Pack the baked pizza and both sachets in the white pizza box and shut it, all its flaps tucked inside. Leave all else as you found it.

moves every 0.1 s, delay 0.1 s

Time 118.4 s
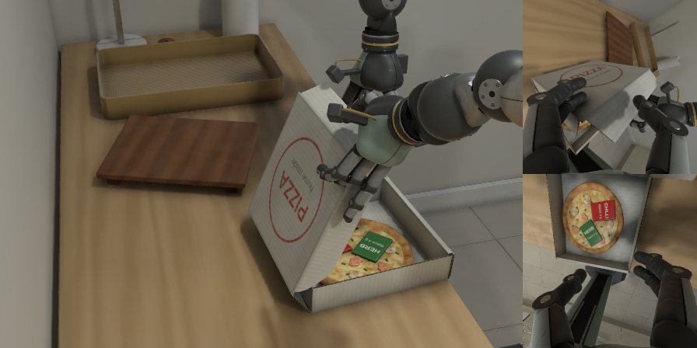C534 R549652504496598481453515587071t500455645i523543647m500543647r477602629e553553587 L529629460457561567521435573070t500545645i523458646m500457646r477400631e617570364

R497518505503514517500 L501500500
R489529503505510517500
R482539501507506517500e483516445
R481543500507504514500e485523447
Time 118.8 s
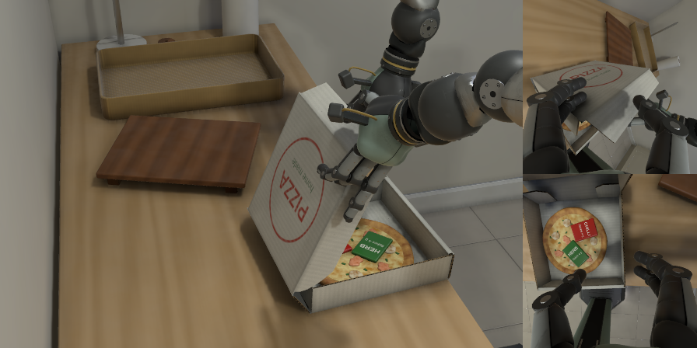C534 R545662506469594489469501595071t500455645i523543647m500544647r477602629e549554576 L529630460457561567521435573070t500545645i523458646m500457646r477400631e617570364

R483543499505503511500
R486540498503501506500
R489536498501500502500e493534492
R493529499e494536504
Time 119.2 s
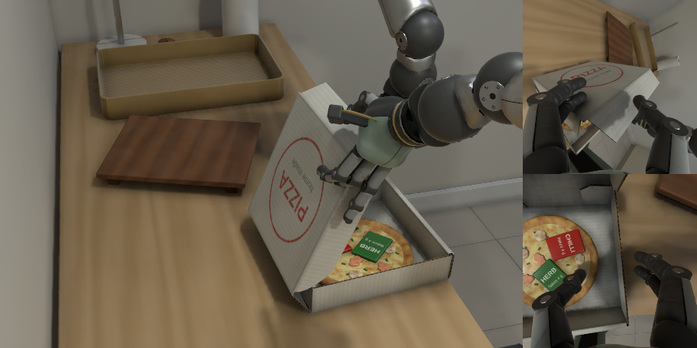C534 R537680505457590497473490596071t500455645i523543647m500544647r477602629e543565558 L529630460457561567521435573070t500545645i523458646m500457646r477400631e617570364

R497520501e496528506
R499514500e498516501
R500510500
R501505500
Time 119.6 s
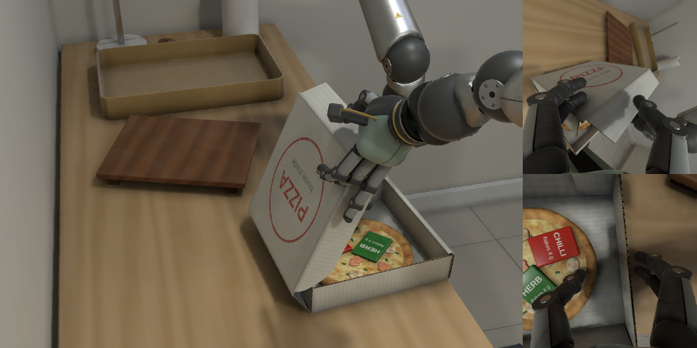C534 R535689505457590497473491596071t500455645i523543647m500544647r477602629e541576559 L529630460457561567521435573070t500545645i523458646m500457646r477400631e617570364

L501499501
hold
hold
hold
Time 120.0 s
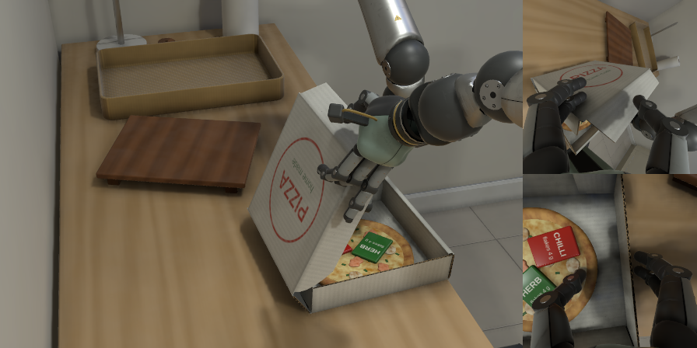C534 R535689504457590496473491596071t500455645i523543647m500544647r477602629e541577559 L529629460457561567521435573070t500545645i523458646m500457646r477400631e617570364

Rt500499500
Rt500501500i500499500m500498500
R501501500t500505500i500495500m500495500
R501501499t500509500i500492500m500491500
R502501498t500511500i500489500m500489500
R502501499t500512500i500488500m500488500
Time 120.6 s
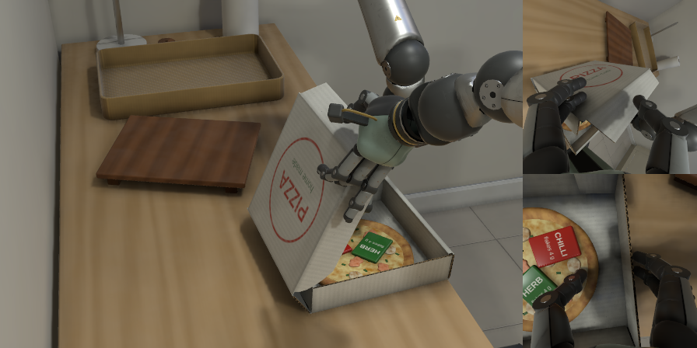C534 R536690504457590496473491596064t500457645i523540647m500540647r477602629e541577559 L529629460457561567521435573070t500545645i523458646m500457646r477400631e617570364

Rt500508500i500499499m500499500
R501502501t500503499i500496498m500496499r500499501
R501502501t500510498i500490498m500491498r500497503
R500501503t500518495i500483496m500483496r500495504
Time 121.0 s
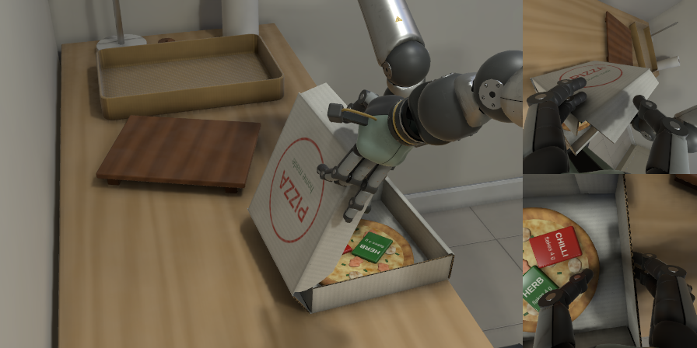C534 R536690504457590496473491596052t500466645i523536647m500535647r477602629e541578558 L529629460457561567521435573070t500545645i523458646m500457646r477400631e617570364

R500501504t500519494i500482496m500483496r500494505
R501501503t500521494i500480496m500480496r500494505
R500500503t500513497i500487498m500487498r500494505
R500499503t500489505i500508504m500509504r500506495
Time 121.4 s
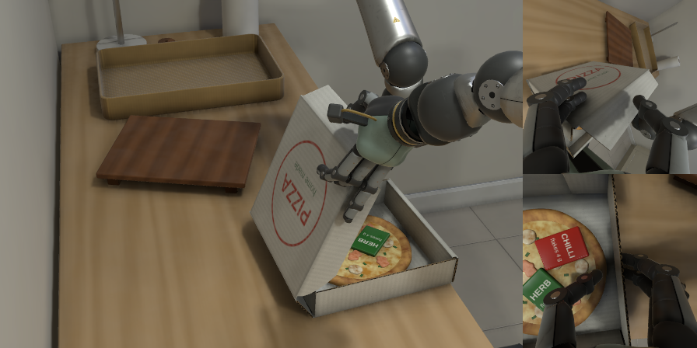C534 R535690505457590496473491596019t500482640i523520643m500520643r477597634e541578559 L529630460457561567521435573070t500545645i523458646m500457646r477400631e617570364

R501499503t500484506i500515505m500515505
Rt500483505i500515504
Ri500505501m500505501
Rt500492502i500500499m500500499
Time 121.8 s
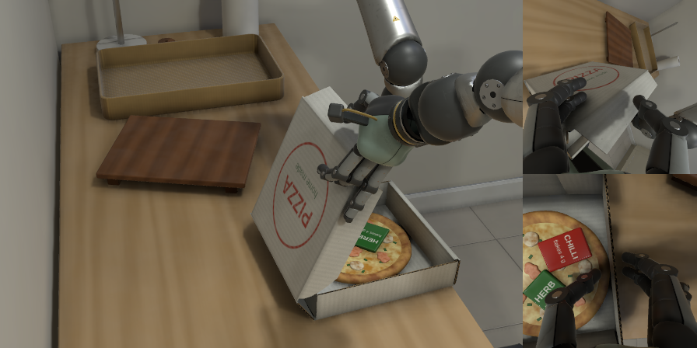C534 R535690505457590496473491596033t500477644i523528647m500528647r477601630e541578560 L529629460457561567521435573070t500545645i523458646m500457646r477400631e617570364

Rt500493502i500498499m500498499
Rt500493502
R500501500t500493502
R500501498t500493502
R500501497t500493502
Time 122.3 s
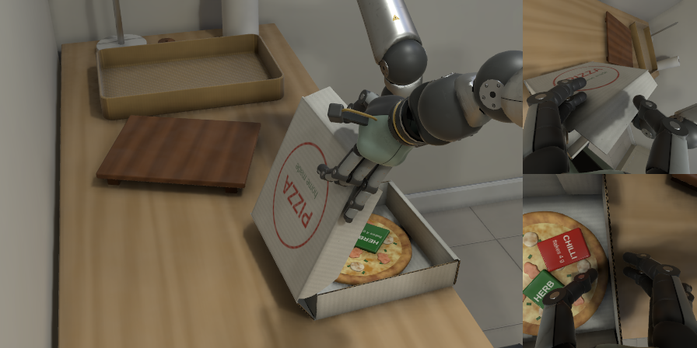C534 R535690506457590496473491596037t500473645i523527647m500527647r477602629e541577560 L529629460457561567521435573070t500545645i523458646m500457646r477400631e617570364

R500502495t500493501
R500502494
R501502494
R501501496
